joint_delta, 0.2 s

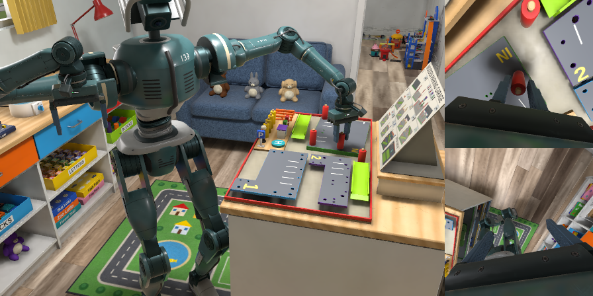R joints 139 86 -101 138 -58 112 -110, 239 -313 347, 0 -1 -100, -19 -98 1, 110. L joints 46 98 -77 84 -80 60 -24, 284 634 74, 2 1 -100, -13 -99 -1, 36. Torso joints 390. Base. Camera 1330 -485 800, -78 43 -46, 50 87 -3

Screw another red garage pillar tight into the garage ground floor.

R501499501499501501500500 L528499478501493507778500
